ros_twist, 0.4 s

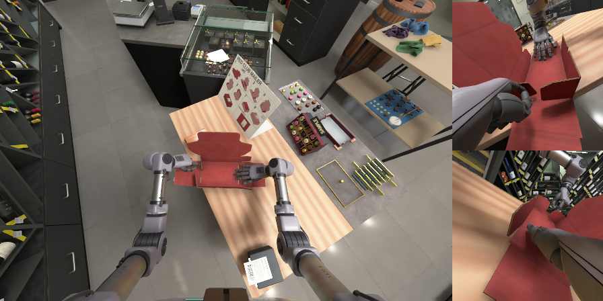R 429 -151 857, 2 10 -99, 4 99 10, 30, tips 55 104 74, 30 143 97, 5 154 100, -20 144 98, -44 122 85. L 463 203 919, -10 -6 -99, -50 86 0, 0, tips 33 -78 94, 26 -109 122, 5 -40 64, -11 -38 59, -27 -36 54. Base. Head 0 66. Camera 220 0 1729, 41 0 -91, 0 -100 0

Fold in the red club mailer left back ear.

right_twist: {linear: {x: 0.000, y: 0.000, z: 0.000}, angular: {x: 0.00, y: 0.00, z: 0.00}}
right_gripper: {position: 0.015}
right_thumb: {thumb_x: 0.000, thumb_y: 0.000, thumb_z: 0.000}
right_index: {index_x: 0.000, index_y: 0.000, index_z: 0.000}
right_middle: {middle_x: 0.000, middle_y: 0.000, middle_z: 0.000}
right_ring: {ring_x: 0.000, ring_y: 0.000, ring_z: 0.000}
right_little: {little_x: 0.000, little_y: 0.000, little_z: 0.000}
left_twist: {linear: {x: 0.059, y: -0.100, z: -0.038}, angular: {x: -0.06, y: -0.49, z: -0.09}}
left_gripper: {position: 0.000}
left_thumb: {thumb_x: 0.000, thumb_y: 0.000, thumb_z: 0.000}
left_index: {index_x: 0.000, index_y: 0.000, index_z: 0.000}
left_middle: {middle_x: 0.000, middle_y: 0.000, middle_z: 0.000}
left_ring: {ring_x: 0.000, ring_y: 0.000, ring_z: 0.000}
left_little: {little_x: 0.000, little_y: 0.000, little_z: 0.000}
cmd_vel: {linear: {x: 0.000, y: 0.000}, angular: {z: 0.000}}
head: {pan: 0.00, tilt: 0.00}
